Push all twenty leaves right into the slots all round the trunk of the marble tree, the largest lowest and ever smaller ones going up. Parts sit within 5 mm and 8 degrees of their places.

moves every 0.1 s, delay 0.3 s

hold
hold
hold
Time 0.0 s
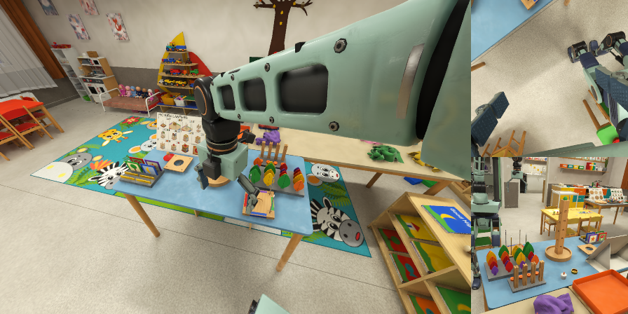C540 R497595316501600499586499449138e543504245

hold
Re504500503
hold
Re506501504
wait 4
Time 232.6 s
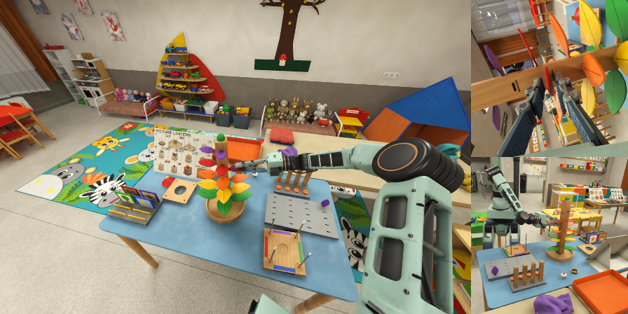C540 R508625377403521508521598502020e587554305

R532495497501499499500
R535501496504497496500
R538510496508494492500
R539516496510491489500
R538519495511490488500
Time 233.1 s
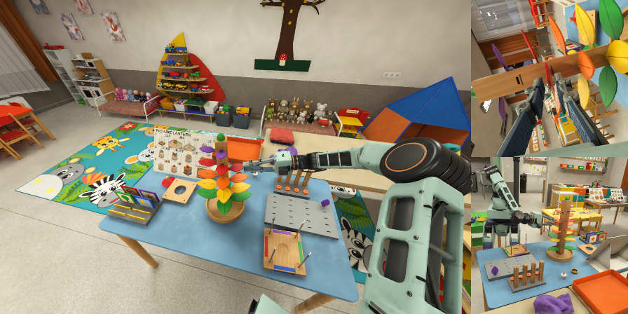C540 R520623376403522507523597504020e591552302

R536520495511491487500
R536520496510491487500
R536519497510490488494
R536520497510490487500
R535519497510490487500
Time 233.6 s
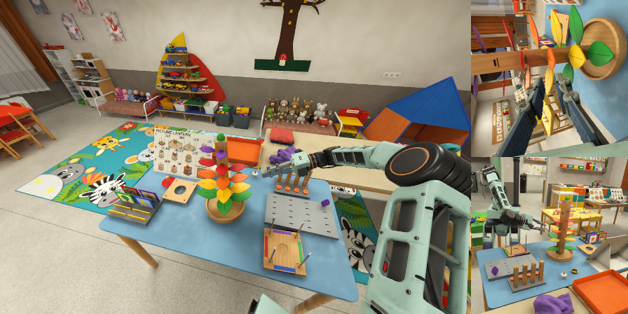C540 R541632373409542499540588527020e593554302

R535519496510490487500
R536520497510490488500
R537519498510490488500
R537518498509490487500
R537517498509490487500
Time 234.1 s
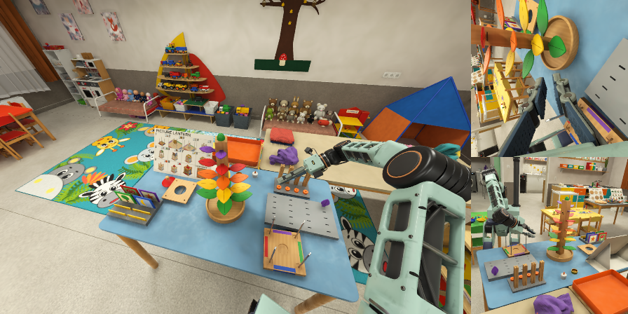C540 R559642372421560493550572549014e594557303

R538518499509489487500
R539518499509489487500
R538517499509489488500
R539517499509489488500
R540517500509489487500
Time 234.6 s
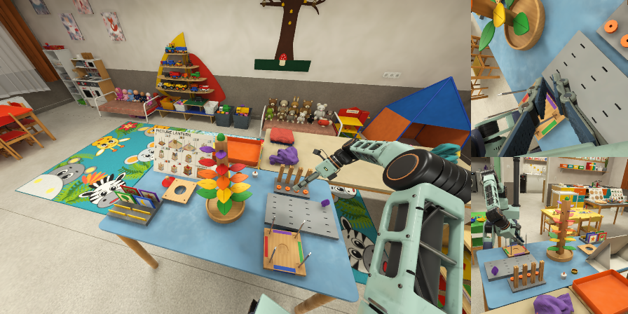C540 R580652371438578491552549570014e595559303

R540517501509489487500
R540516501508489487500
R540516500508489487500
R541515501508488487500
R540515501508488488500
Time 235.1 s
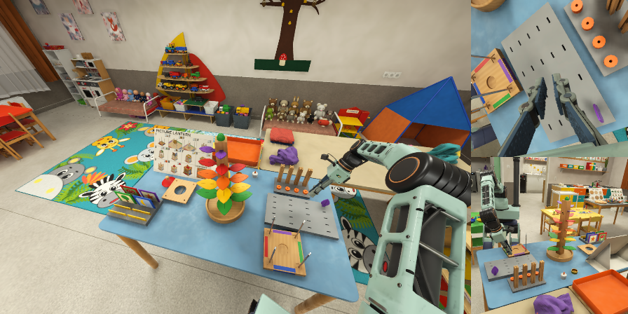C540 R604662371461592495541523588014e597561302

R535513501507490489500
R526510501505493491500
R516506501503496494500
hold
hold
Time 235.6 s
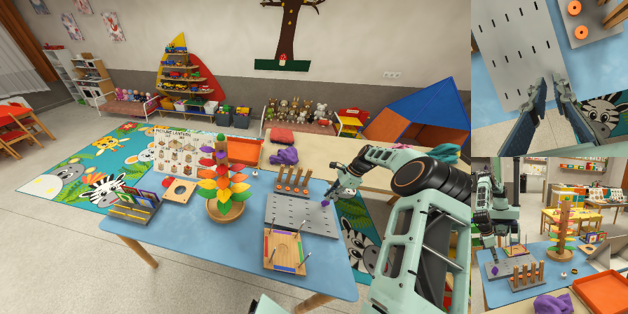C540 R623669371480598501526504597014e600562301

hold
R499506501
R499514503500499499500
R498520503e497510507
R497520502
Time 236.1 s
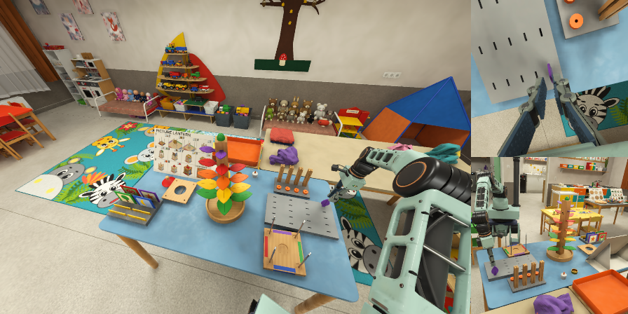C540 R627671371484599503522501597014e600561300

R497517501
R499514500
R499508500
hold
hold
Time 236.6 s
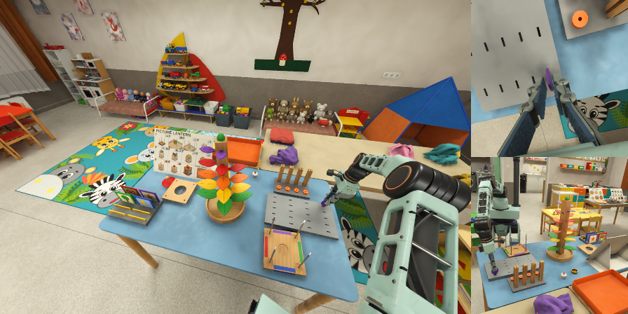C540 R626681372485599503521500598014e600568303

R500499500500500500486
hold
hold
hold
hold
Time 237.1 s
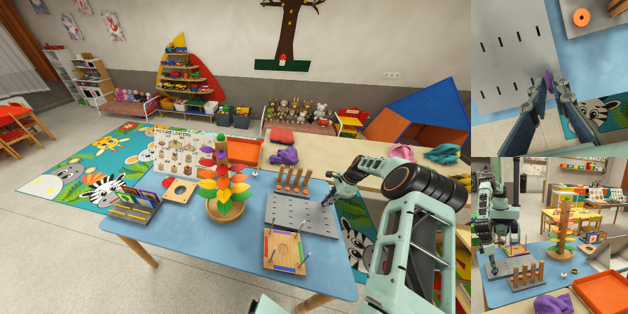C540 R625682372485599503521500598013e600568303

hold
R500499500
R500492500
R499483500
R494478499499502501500
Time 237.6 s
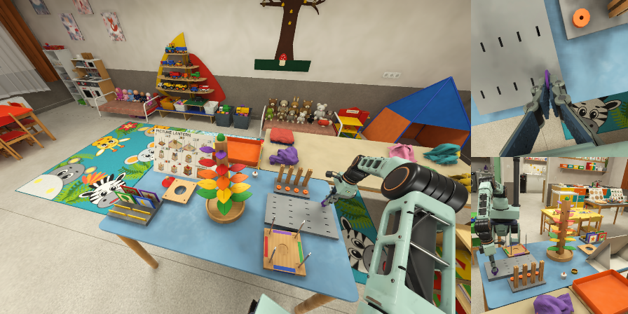C540 R625682372485599503521500598003e600568303

R488477498498504504500
R476475498495507507500
R466472497493510510500
R459472497492511512500
R459473497491511513500
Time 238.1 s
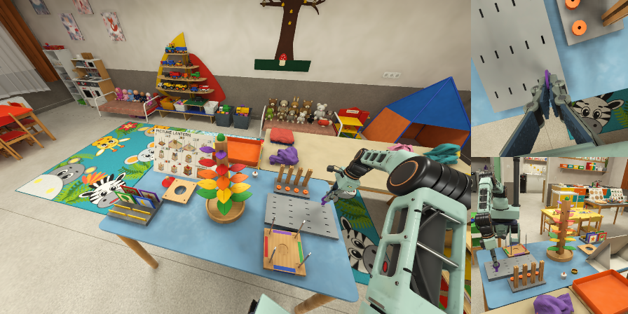C540 R620671372480598501527505596003e598561302

R459475497491511513500
R459475498491512513500
R460475498491512513500
R461475498491511513500
R461476499491511512500
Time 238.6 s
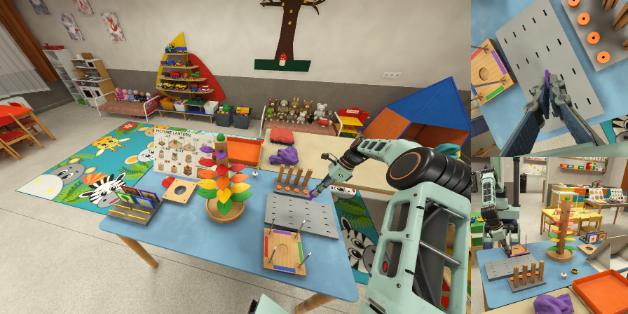C540 R600657370462592493543524587003e595556302

R461476499491511512500
R462475500491511513500
R462474500491511513500
R463475501491510513500
R464475501491510513500
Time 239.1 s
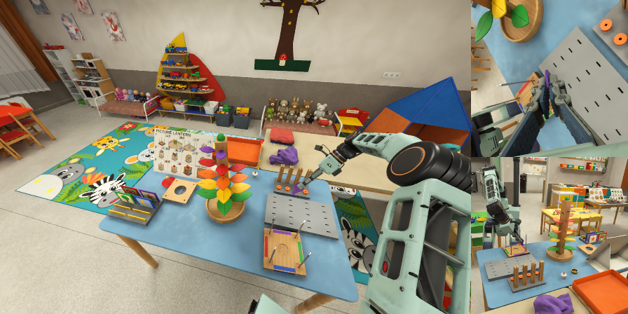C540 R579644369440580490552548570003e592553301

R464475502490510513500
R464474503490510513500
R464475503490510513500
R465475503490510512500e495491497
R465475505490510512500e494492498
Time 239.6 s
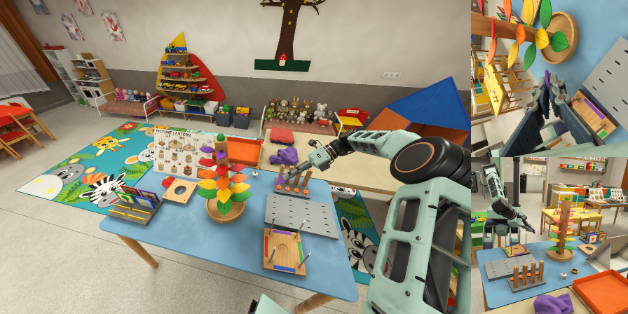C540 R558630370422562491551571549003e591549300

R464475506490510512500e495492498
R464477507490510513500e496494497
R463477508490510513500
R463478510490510512500
R465479510491509511500
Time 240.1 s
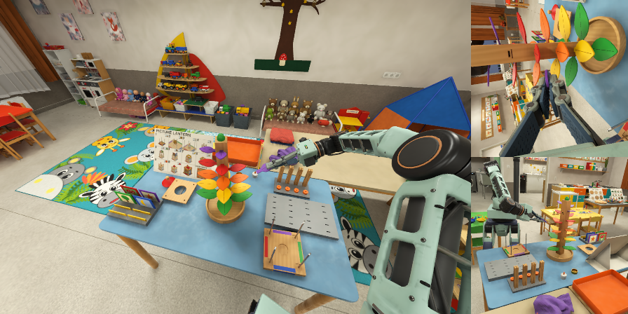C540 R539617373409542497540588524003e589545299

R471484508493507509500
R480490506495505506500
R490494503497503504500
hold
hold
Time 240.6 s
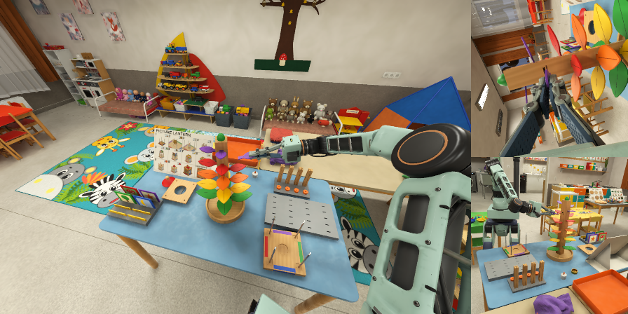C540 R521606377403524507524597504003e586542298

hold
R496501500
R491501501
R487502501500501500500
R487503500
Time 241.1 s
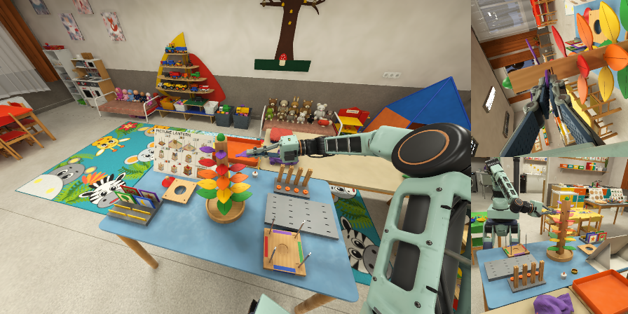C540 R519605378403522508522598502003e585542298

R490502499
R492501500
R492502500
R491502499
R491502499
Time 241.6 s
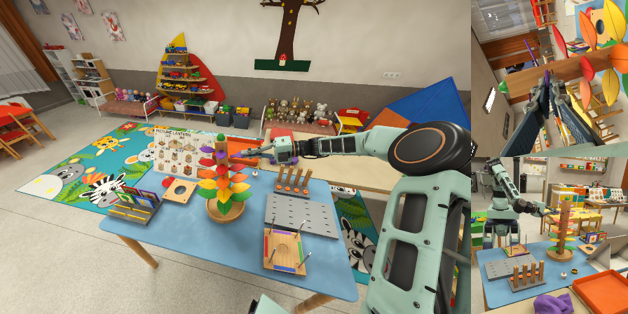C540 R513606378403522509522598502003e584542299

R492502499
R493502500
R495502500
hold
hold
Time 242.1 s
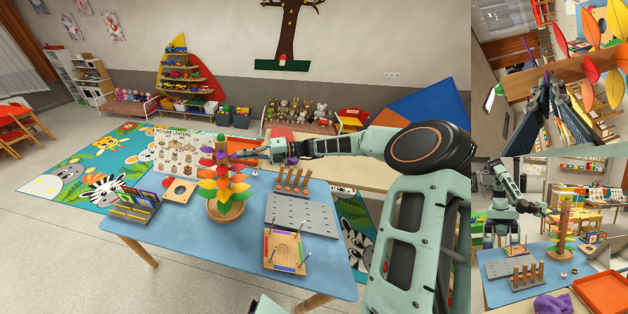C540 R508607378403522509522598502003e582541299

hold
R500500500500500500514
hold
hold
R500500500
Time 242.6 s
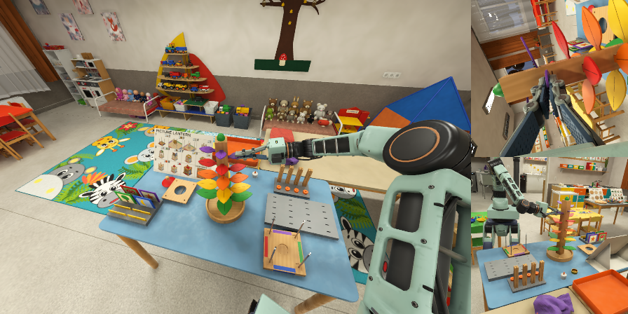C540 R507607377403521509522598502004e582541299

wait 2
R505499500
R513497499
R518496499
R516496500
R515496507
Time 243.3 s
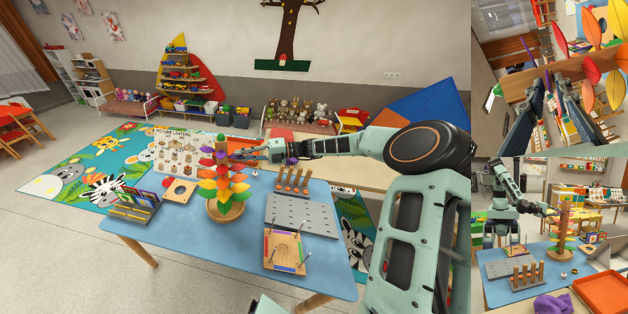C540 R508607377403521509522598502020e583541299

R518495517
R523492528500500500535
R527489535
R525488533500500500540
R520491526501500500540
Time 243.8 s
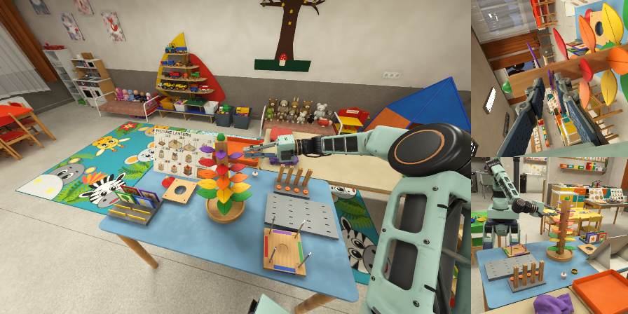C540 R519604382403522509522598502020e585546301

R512494516501501501540
R504498506500501501539
hold
hold
hold
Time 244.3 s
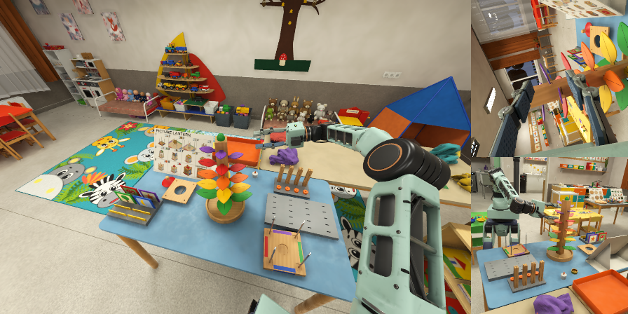C540 R529600396403522508522598502072e585556307

hold
R500499500
R500499501
hold
hold
hold
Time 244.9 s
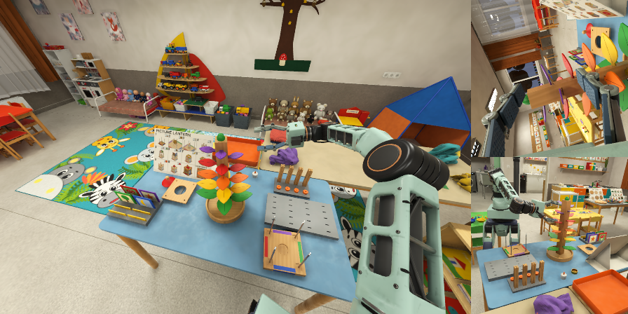C540 R529600396403522509522598502090e585556307

hold
hold
hold
hold
hold
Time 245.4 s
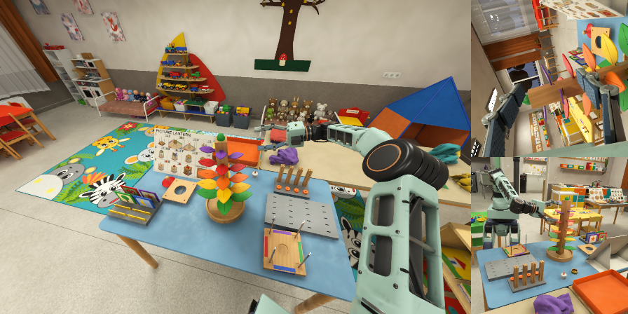C540 R529600396403522509522598502090e585556307

hold
hold
hold
hold
hold
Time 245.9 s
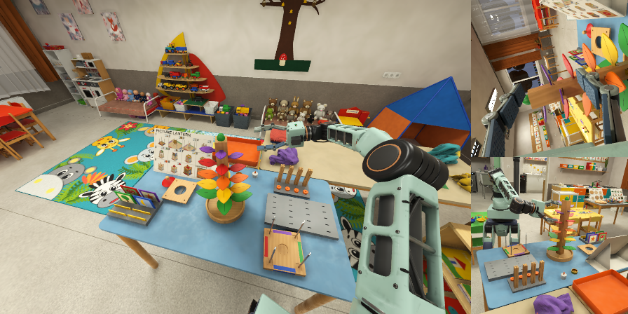C540 R529600396403522509522598502090e585556307

done
